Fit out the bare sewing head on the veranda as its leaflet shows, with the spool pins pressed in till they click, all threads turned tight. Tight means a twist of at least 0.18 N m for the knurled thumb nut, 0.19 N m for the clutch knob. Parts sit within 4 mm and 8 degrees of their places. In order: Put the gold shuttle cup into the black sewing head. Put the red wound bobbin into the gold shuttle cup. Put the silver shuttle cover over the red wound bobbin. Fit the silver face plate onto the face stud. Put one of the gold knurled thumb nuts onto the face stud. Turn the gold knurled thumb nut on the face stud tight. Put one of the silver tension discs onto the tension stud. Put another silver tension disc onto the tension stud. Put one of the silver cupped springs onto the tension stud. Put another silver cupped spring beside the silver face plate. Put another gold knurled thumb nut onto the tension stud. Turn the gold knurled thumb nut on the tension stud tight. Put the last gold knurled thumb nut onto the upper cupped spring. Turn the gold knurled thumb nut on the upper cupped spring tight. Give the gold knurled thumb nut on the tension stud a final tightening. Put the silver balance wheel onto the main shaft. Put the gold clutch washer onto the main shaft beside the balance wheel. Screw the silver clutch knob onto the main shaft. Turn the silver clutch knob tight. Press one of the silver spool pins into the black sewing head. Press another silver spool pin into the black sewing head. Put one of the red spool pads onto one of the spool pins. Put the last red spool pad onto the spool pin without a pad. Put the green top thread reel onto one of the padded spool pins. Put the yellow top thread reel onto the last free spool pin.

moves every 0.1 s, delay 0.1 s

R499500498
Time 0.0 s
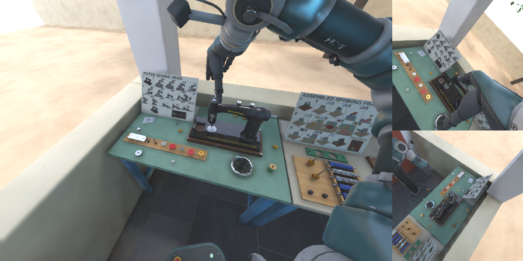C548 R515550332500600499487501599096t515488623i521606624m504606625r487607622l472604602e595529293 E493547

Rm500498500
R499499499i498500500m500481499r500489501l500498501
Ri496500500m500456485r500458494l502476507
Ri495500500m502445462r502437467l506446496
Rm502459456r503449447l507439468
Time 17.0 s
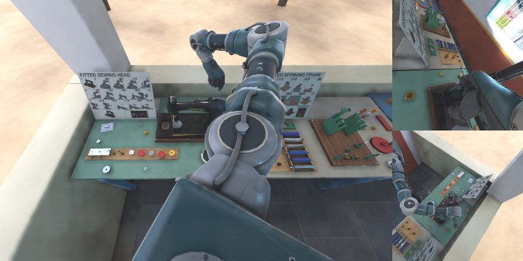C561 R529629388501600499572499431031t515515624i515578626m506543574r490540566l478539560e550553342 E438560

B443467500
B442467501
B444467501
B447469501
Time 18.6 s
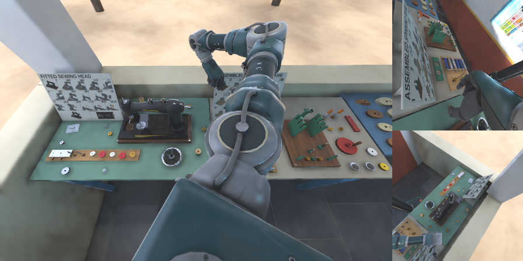C561 R527629389501600499572499431031t515515624i515578626m506543574r490540566l478539560e551553342 E438560

hold
hold
R501503498e498505501
R501510498e498511501
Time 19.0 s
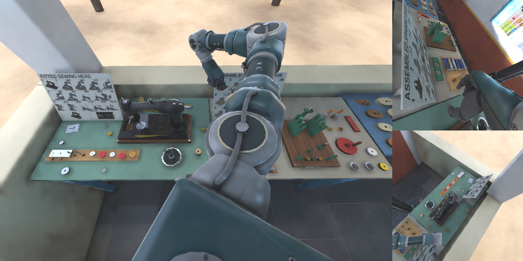C561 R527629389501600499572499431031t515515624i515578626m506543574r490540566l478539560e551553342 E438560

R501517498e497519501
R500523499e496523501
R500527499e495524502
R500524498e496523501
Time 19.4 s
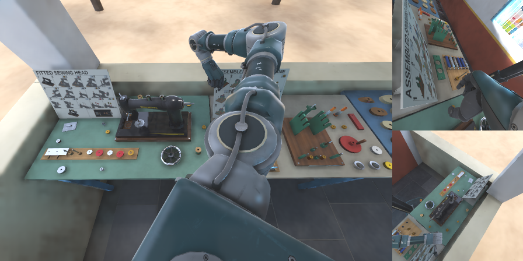C561 R527631389501600499572499431031t515515624i515578626m506543574r490540566l478539560e550553342 E438560

R500520498e498522501
R501519498e498522501
R501519498e498522501
R501519498e498522501
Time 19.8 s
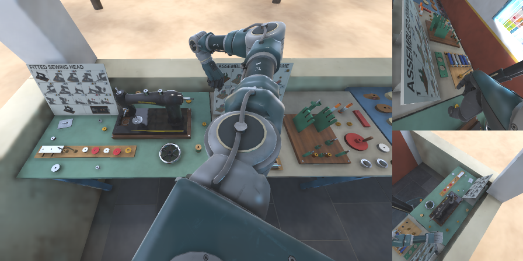C561 R527631389501600499572499431031t515515624i515578626m506543574r490540566l478539560e550552343 E438560

R500519498e498522501
R500515498e499521500
R500508499e499515500
hold
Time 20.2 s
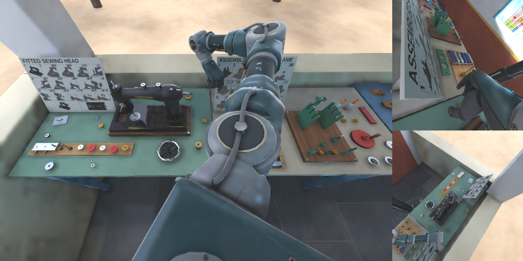C561 R527629389501600499572499431031t515515624i515578626m506543574r490540566l478539560e551553342 E438560

hold
hold
hold
hold
E512495
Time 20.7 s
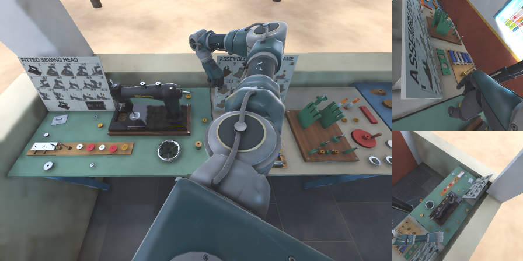C561 R527629389501600499572499431031t515515624i515578626m506543574r490540566l478539560e551553342 E438560

E538485
E573472
E603460
E620454
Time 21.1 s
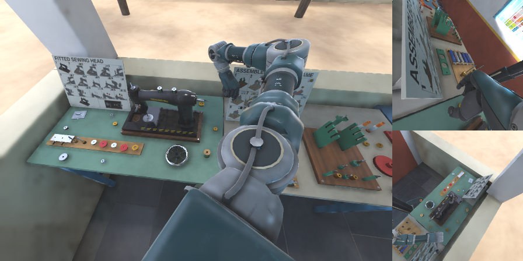C555 R564631377501600499555499416031t515515624i515578626m506543574r490540566l478539560e576555327 E451555

E617455
E596463
E561477
hold
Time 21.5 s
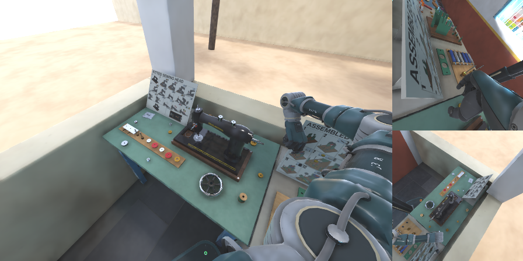C546 R622635336500600499515499401031t515515624i515578626m506543574r490540566l478539560e612559285 E476545

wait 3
R499499498
hold
R498500499
R495505506501503500500
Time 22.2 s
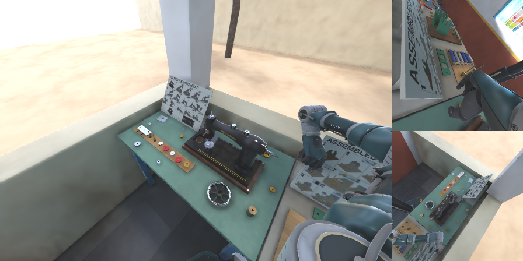C545 R626636331500600499510499401031t515515624i515578626m506543574r490540566l478539560e614560280 E478544

R492511514501506500500
R491512517502513501500
R492509516503520502500
R495504511504525502500
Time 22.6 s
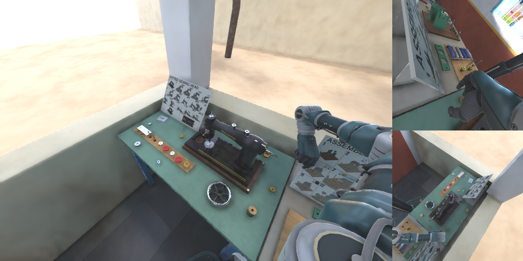C545 R623640337499600501497501400031t515515624i515578626m506543574r490540566l478539560e610563287 E478544

R497501508505527502500
R498499505506529502500
R498498504505529502500
R498498504505529503500
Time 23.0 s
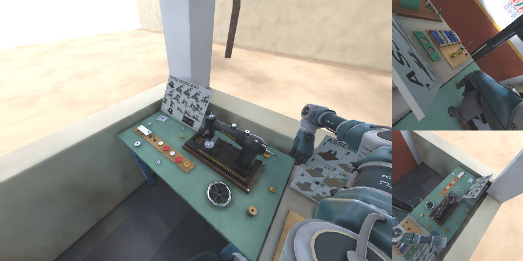C545 R622641340498600507463506407031t515515624i515578626m506543574r490540566l478539560e609564288 E478544

R496500506505529503500
R494502507505529503500
R492504507505529502500
R491505508505529502500
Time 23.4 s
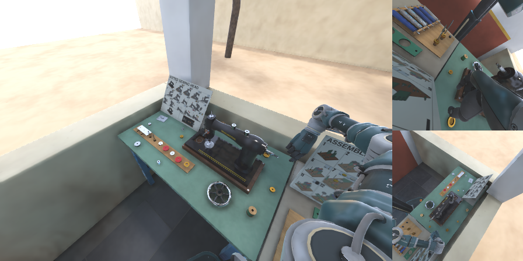C545 R621642344500599514428510431031t515515624i515578626m506543574r490540566l478539560e611563285 E478544

R491506509506529502500
R489507511506529503500
R488508511505529503500
R487510512505529503500
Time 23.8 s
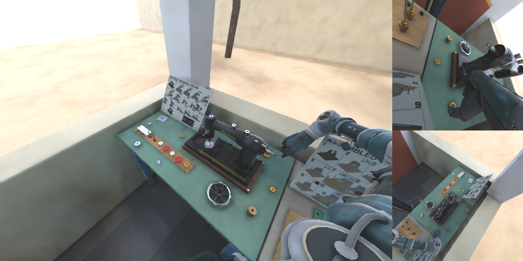C545 R617645349505598521404510473031t515515624i515578626m506543574r490540566l478539560e615561278 E478544

R486511513505529502500
R485512514506529502500
R485514514506528502500
R486516514505528502500
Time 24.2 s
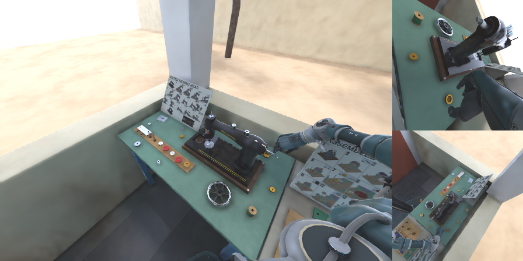C545 R612650355511597524401508510031t515515624i515578626m506543574r490540566l478539560e617559275 E478544

R486518515505528502500
R487522517505527502500
R489525516505524502500
R494526512504517501500
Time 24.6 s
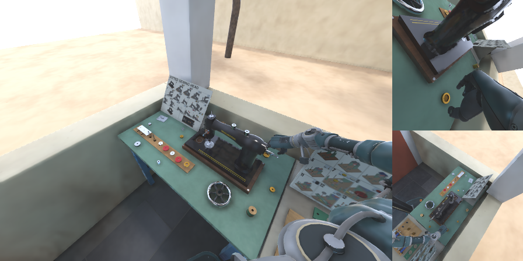C545 R607659363518595524415503553031t515515624i515578626m506543574r490540566l478539560e616561277 E478544

R498523508502510500500
R499514504
R499504501
hold
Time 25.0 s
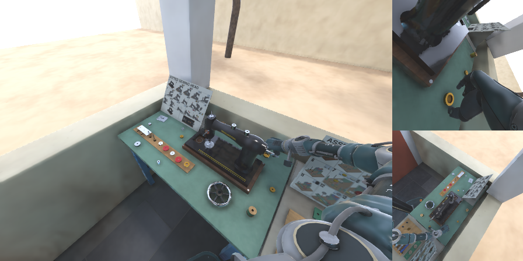C545 R606667366520595524423501564031t515515624i515578626m506543574r490540566l478539560e614565280 E478544

hold
hold
hold
R499498500
hold
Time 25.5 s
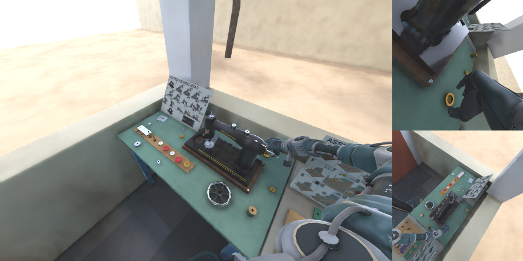C545 R606667366521595524423501563031t515515624i515578626m506543574r490540566l478539560e614565280 E478544

R499498500
hold
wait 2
R501506501
R503515503
